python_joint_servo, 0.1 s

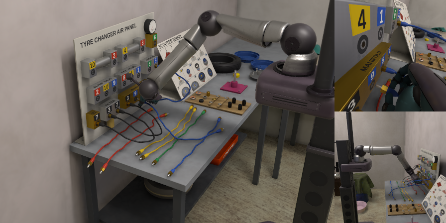R joints 8 89 44 70 61 -81 -5, 686 16 884, 52 -15 -84, 0 -99 17, 1, tips 19 35 106, 18 57 108, 7 45 63, -10 43 56, -22 42 50. Torso joints 846. Base. Camera -173 1310 1616, 44 -78 -45, -87 -50 1
arm.servo_j([0.145, 1.555, 0.766, 1.215, 1.061, -1.420, -0.093])
arm.gripper.move(0.001)
arm.move_thumb(0.019, 0.035, 0.106)
arm.move_index(0.018, 0.057, 0.108)
arm.move_middle(0.007, 0.045, 0.063)
arm.move_ring(-0.010, 0.043, 0.056)
arm.move_little(-0.022, 0.042, 0.050)
torso.move(0.846)
base.move(0.000, 0.000, 0.000)

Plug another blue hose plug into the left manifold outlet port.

arm.servo_j([0.146, 1.554, 0.766, 1.216, 1.060, -1.419, -0.092])
arm.gripper.move(0.000)
arm.move_thumb(0.019, 0.042, 0.103)
arm.move_index(0.019, 0.051, 0.105)
arm.move_little(-0.022, 0.043, 0.050)
